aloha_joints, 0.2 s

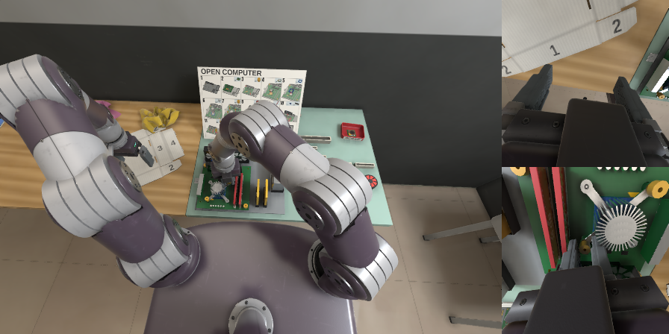R joints -45 43 33 77 0 27 -148, 362 110 44, -1 -1 -100, -21 98 0, 21. L joints 37 23 30 94 0 32 -38, 369 426 152, 1 0 -100, 0 -100 0, 94. Torso joints 805. Base. Camera 8 6 807, 48 2 -88, 5 -100 0
[0.653, 0.405, 0.521, 1.646, 0.002, 0.562, -0.655, 1.00, -0.780, 0.749, 0.573, 1.349, 0.003, 0.477, -2.581, 0.22, 0.805, 0.000, 0.000, 0.000]

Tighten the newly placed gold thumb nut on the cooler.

[0.653, 0.405, 0.521, 1.646, 0.002, 0.562, -0.655, 1.00, -0.782, 0.750, 0.573, 1.347, -0.006, 0.480, -2.920, 0.00, 0.805, 0.000, 0.000, 0.000]
